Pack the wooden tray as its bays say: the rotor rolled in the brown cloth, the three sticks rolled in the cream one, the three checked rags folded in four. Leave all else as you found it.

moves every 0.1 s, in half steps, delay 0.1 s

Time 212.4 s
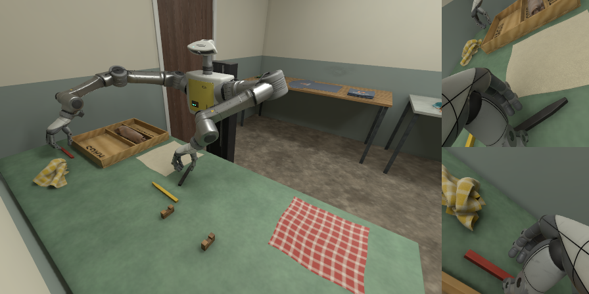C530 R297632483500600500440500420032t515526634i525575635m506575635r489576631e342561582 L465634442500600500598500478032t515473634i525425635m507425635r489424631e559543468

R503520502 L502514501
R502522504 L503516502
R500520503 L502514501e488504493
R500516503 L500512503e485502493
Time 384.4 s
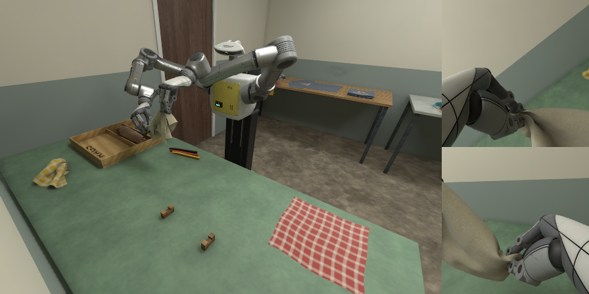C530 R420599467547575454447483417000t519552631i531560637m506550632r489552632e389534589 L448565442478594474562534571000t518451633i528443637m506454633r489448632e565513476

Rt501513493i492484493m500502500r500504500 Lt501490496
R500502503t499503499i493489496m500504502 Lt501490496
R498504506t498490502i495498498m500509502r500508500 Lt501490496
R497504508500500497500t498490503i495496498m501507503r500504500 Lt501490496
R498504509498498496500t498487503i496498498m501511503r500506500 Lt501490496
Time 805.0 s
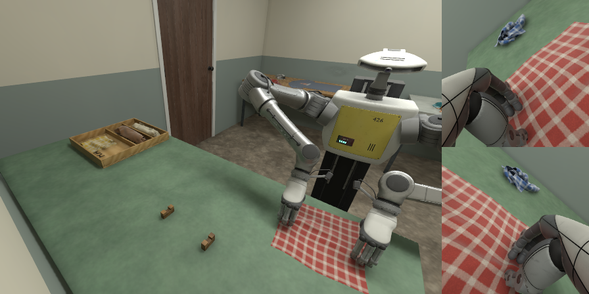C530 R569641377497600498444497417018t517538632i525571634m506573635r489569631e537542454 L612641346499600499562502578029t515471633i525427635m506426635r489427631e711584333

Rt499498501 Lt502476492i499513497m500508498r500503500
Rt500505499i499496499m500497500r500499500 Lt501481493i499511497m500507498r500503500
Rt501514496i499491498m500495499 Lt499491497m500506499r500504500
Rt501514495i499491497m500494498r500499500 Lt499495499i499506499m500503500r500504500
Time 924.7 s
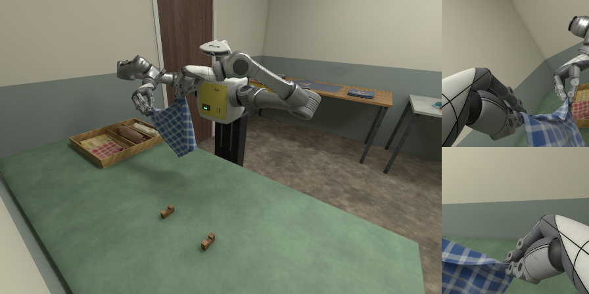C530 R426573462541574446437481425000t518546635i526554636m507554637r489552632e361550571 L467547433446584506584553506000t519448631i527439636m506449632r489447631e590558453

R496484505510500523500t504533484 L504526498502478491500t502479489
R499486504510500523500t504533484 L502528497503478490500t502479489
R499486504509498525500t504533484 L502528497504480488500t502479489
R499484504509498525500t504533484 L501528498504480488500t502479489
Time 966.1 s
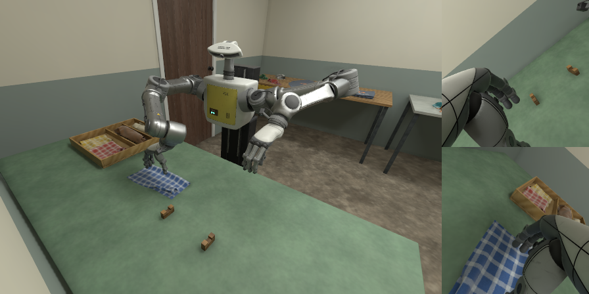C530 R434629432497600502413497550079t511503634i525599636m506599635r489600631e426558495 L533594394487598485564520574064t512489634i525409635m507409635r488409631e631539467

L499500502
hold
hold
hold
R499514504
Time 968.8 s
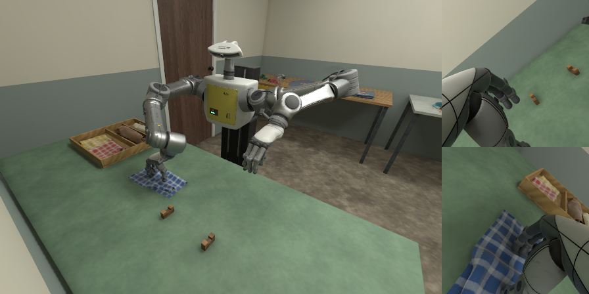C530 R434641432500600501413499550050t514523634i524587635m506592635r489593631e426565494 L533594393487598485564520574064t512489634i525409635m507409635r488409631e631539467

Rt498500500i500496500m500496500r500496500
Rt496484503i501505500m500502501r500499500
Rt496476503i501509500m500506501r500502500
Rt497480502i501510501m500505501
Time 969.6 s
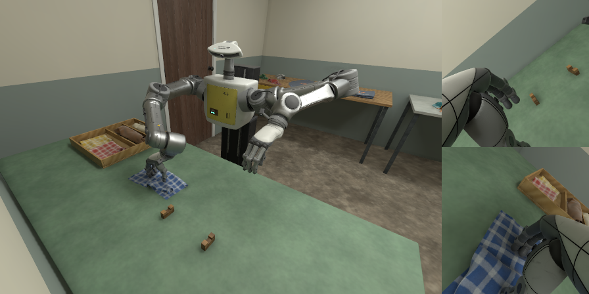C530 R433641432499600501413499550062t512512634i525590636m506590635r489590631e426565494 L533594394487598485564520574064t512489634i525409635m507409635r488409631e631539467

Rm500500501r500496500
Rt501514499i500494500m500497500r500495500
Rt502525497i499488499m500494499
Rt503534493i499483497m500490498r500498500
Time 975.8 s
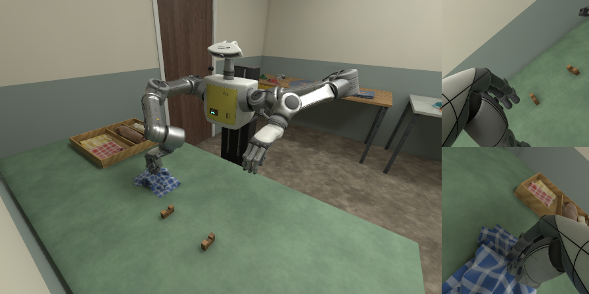C530 R433634432499600501413498550000t519551631i525564636m506561635r489557632e426560495 L533595393487598485564520574064t512489634i525409635m507409635r488409631e631539467

R499468504t502520490
R499466504t502520490r500499500
R500464503t502520490e510476500
R500466503t502520490e513474500
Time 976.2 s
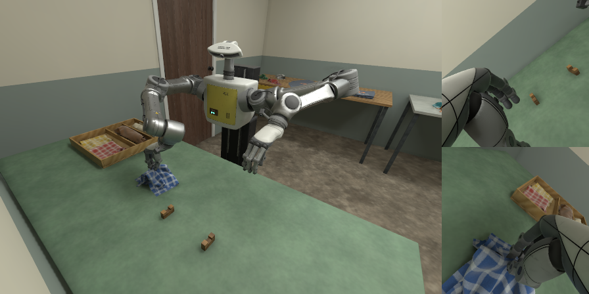C530 R433628432499600501413499550000t519551631i525564636m506560635r489557632e425557496 L533595393487598485564520574064t512489634i525409635m507409635r488409631e631539467

R500478503t502520490e511484499
Rt502520490
Rt502520490
Rt502520490
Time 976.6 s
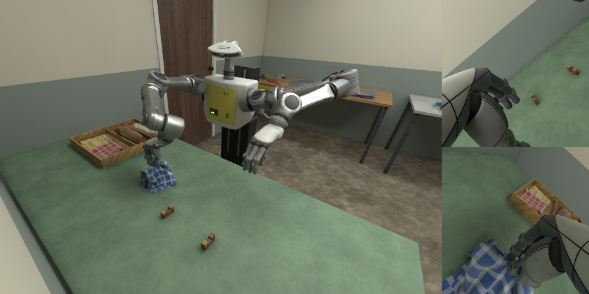C530 R433623432499600501413498550000t519551631i525564636m506560635r489556632e427552496 L533594393487598485564520574064t512489634i525409635m507409635r488409631e631539467

Rt502520490
Rt502520490
Rt502520490
Rt502520490
R499496504t502520490
R499484504t502520490
R499470502t502520490
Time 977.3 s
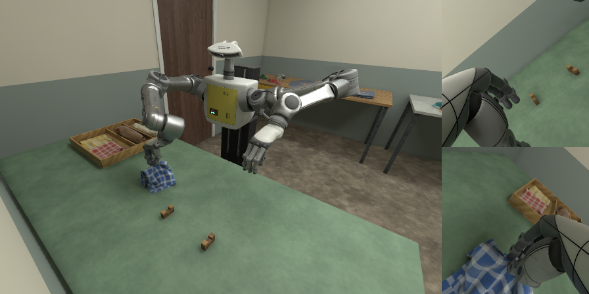C530 R433623432499600501413498550000t519551631i525564636m506560635r489556632e426552496 L533595393487598485564520574064t512489634i525409635m507409635r488409631e631539467

R500466503t502520490e510482500
R499466504t502520490e514474501
R498466506t502520490e513472503
R498466503t502520490e513476503
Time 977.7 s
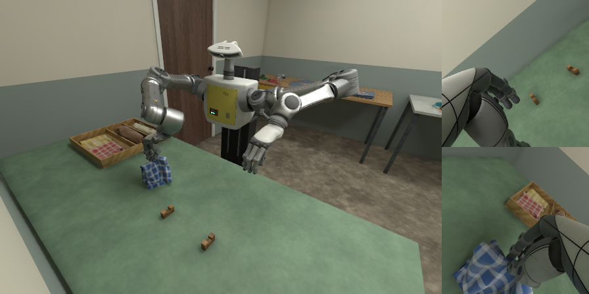C530 R433616432499600501413498550000t519551631i525564636m506560635r489556632e427547497 L533595393487598485564520574064t512489634i525409635m507409635r488409631e631539467

R498468503t502520490e514476501
R496468505t502520490
R495468506498500499500t502520490
R494468508498502496500t502520490e502480507
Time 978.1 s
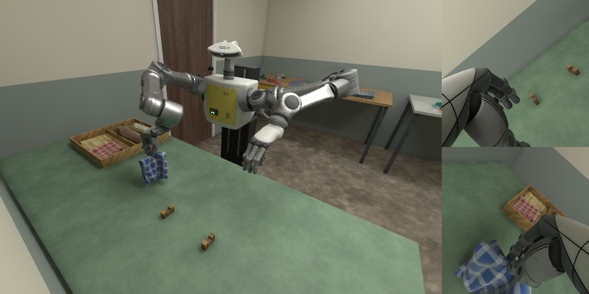C530 R433610432499600501413499550000t519551631i525564636m506560635r489556632e429541498 L533595393487598485564520574064t512489634i525409635m507409635r488409631e631539467

R491464508496502495500t502520490e501470511
R489464511496502495500t502520490
R482464514495502494500t502520490
R477468517496502492500t502520490
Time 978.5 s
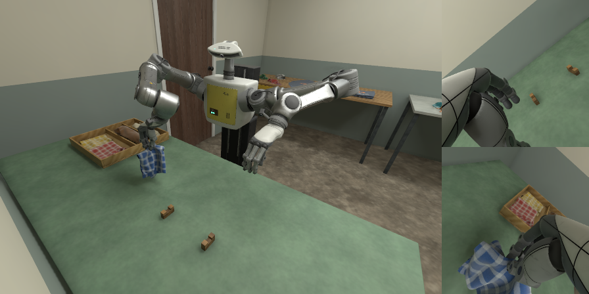C530 R431603433503600499414503551000t519551631i525564636m506560635r489556632e427535501 L533594393487598485564520574064t512489634i525409635m507409635r488409631e631539467

R474470518496502492500t502520490
R475474519498502493500t502520490
R474480520496502492500t502520490
R473486519495502491500t502520490
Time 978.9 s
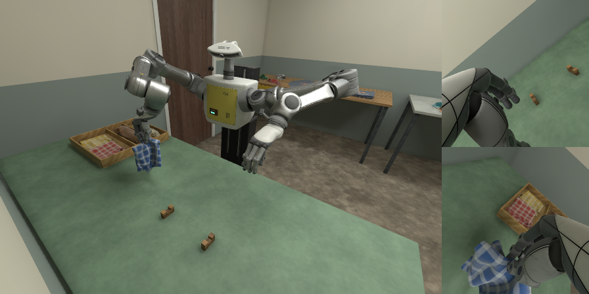C530 R426597436508600496415509552000t519551631i525564636m506561635r489556632e421531506 L533595393487598485564520574064t512489634i525409635m507409635r488409631e631539467

R469490521495502491500t502520490
R467492523495502491500t502520490
R466494524495502491500t502520490
R465494526493504490500t502520490
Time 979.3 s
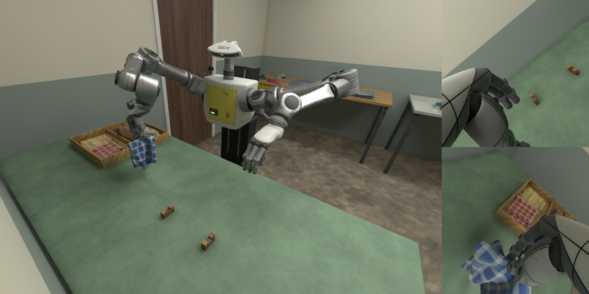C530 R419595440515599491417517553000t519552631i525564636m506561635r489556632e412529512 L533595393487598485564520574064t512489634i525409635m507409635r488409631e631539467

R461494528493504490500t502520490
R460492529495502491500t502520490
R457494530495502491500t502520490
R456494531493502490500t502520490
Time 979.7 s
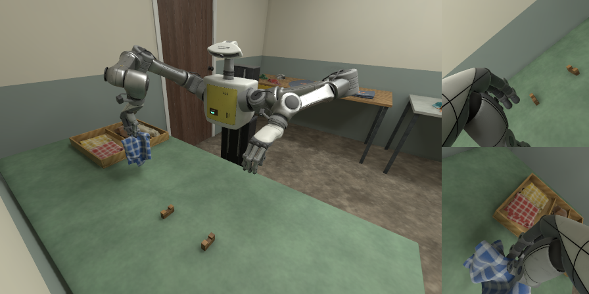C530 R411594445521597486419525553000t519552631i525564636m506561635r489556632e403528521 L533594393487598485564520574064t512489634i525409635m507409635r488409631e631539467

R453496532493502490500t502520490
R452496533493502490500t502520490e464500543
R450496535495504491500t502520490
R448496535493504492500t502520490
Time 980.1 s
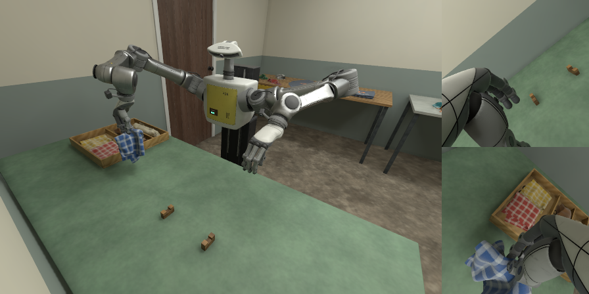C530 R402594451528594481422534553000t519552631i525564636m506561635r489556632e394528530 L533595393487598485564520574064t512489634i525409635m507409635r488409631e631539467

R445498538493502490500t502520490
R446498537493502490500t502520490i497480492
R466500524t502520490
R488498509t502520490
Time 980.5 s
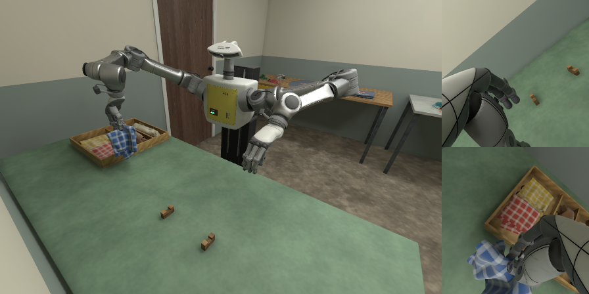C530 R391593458534591476426542553000t519552631i527564636m506561635r489556632e386529542 L532594394487598485564520574064t512489634i525409635m507409635r488409631e631539467

R502498501t502520490
Rt502520489
Rt502520489
Rt502520489
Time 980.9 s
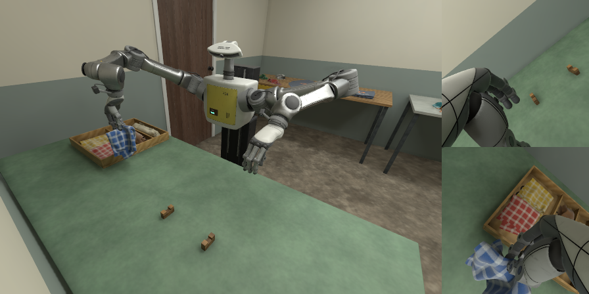C530 R391593458534591476426542553000t519552631i527563636m506560635r489556632e385530543 L533595393487598485564520574064t512489634i525409635m507409635r488409631e631539467

Rt502520490
Rt502520490
Rt502520490
Rt502520489
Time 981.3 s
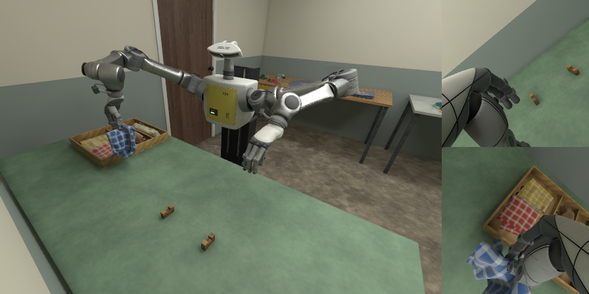C530 R390593458534591476426542553000t519552631i527563636m506560635r489556632e385530543 L533595393487598485564520574064t512489634i525409635m507409635r488409631e631539467

Rt502520489
Rt502520489
Rt502520490
Rt502520490
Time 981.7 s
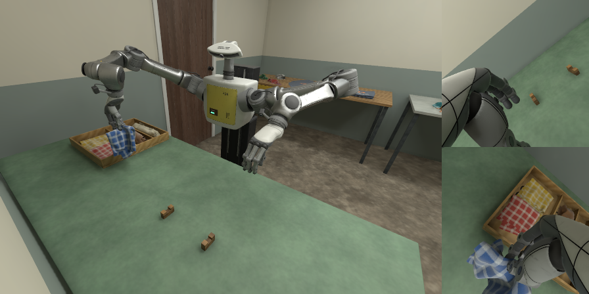C530 R390593458534591476426542553000t519552631i527563636m506560635r489556632e385530543 L533595393487598485564520574064t512489634i525409635m507409635r488409631e631539467

Rt502520490
Rt502520489
Rt502520489
Rt502520490
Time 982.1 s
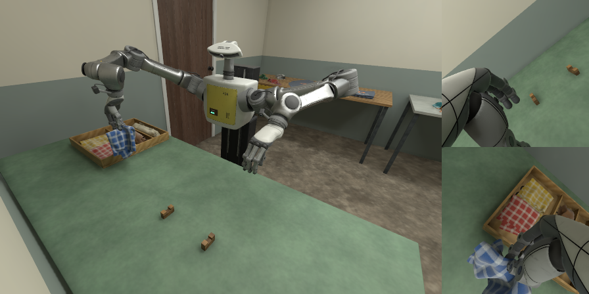C530 R390593458534591476426542553000t519552631i527563636m506560635r489556632e385530543 L533595393487598485564520574064t512489634i525409635m507409635r488409631e631539467

Rt502520490
Rt502520490
Rt502520489
Rt502520489
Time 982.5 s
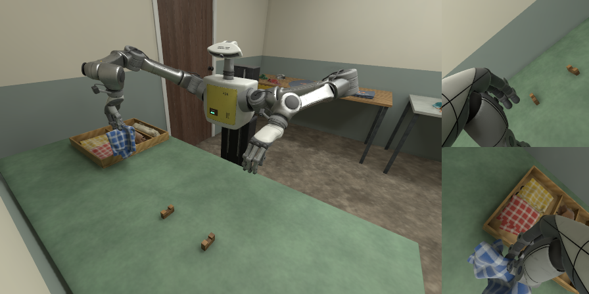C530 R390593458534591476426542553000t519552631i527563636m506560635r489556632e385530543 L533595393487598485564520574064t512489634i525409635m507409635r488409631e631539467

Rt502520489
Rt502520490
Rt502520490
Rt502520490
Rt502520489
Rt502520489
R494504508497500498500t502520490
R483514515495500494500t502520490
R474522520493500492500t502520490
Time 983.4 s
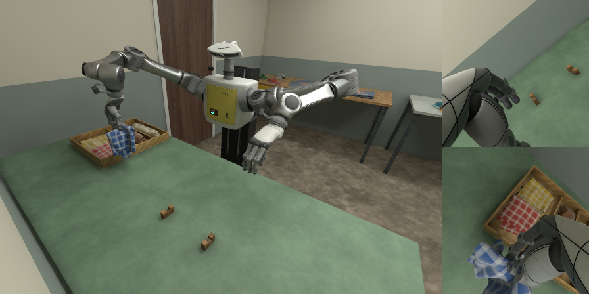C530 R390594458535591476426542552000t519552631i527563636m506560635r489556632e385530543 L533595393487598485564520574064t512489634i525409635m507409635r488409631e631539467

R473524522495500491500t502520489
R476522522493500490500t502520489
R476522522493500490500t502520490
R476522522492500491500t502520490 L500498503
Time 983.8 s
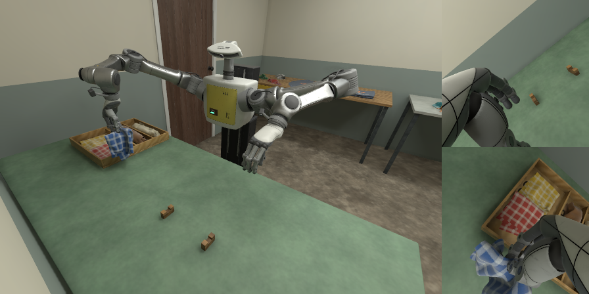C530 R385599462540587472429549550000t519552631i527563636m506560635r489556632e380534550 L532594393487598485564520574064t512489634i525409635m507409635r488409631e631539467

R476522522492500491500t502520490
R476520522492500491500t502520490
R474518520495500491500t502520489
R475518519495500491500t502520489
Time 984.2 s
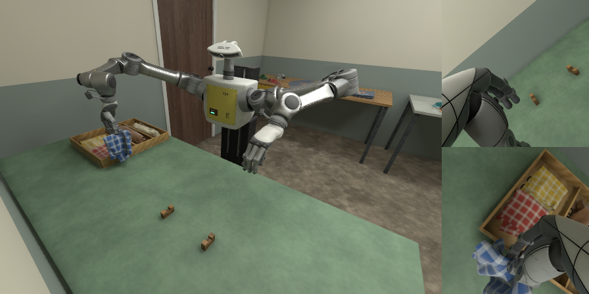C530 R380603466546582467433557547000t519552631i527563636m506560635r489556632e375538557 L533594393487598485564520574064t512489634i525409635m507409635r488409631e631539467

R477516517492498494500t502520490
R478516519491496495500t502520490
R479516521491496495500t502520490
R479516521491496495500t502520490
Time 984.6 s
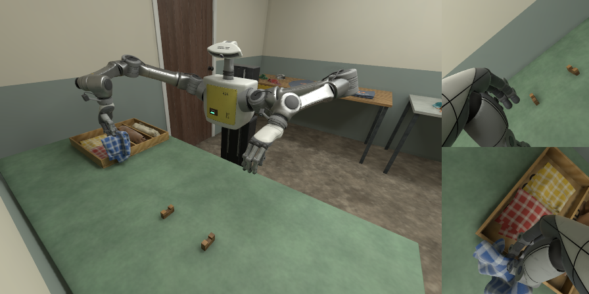C530 R375607469551578464435562543000t519552631i527563636m506560635r489556632e372542563 L532595393487598485564520574064t512489634i525409635m507409635r488409631e631539467

R478514519491496495500t502520490
R479514517492496497500t502520489
R479514517492496497500t502520489
R480514520492496497500t502520490e494510521
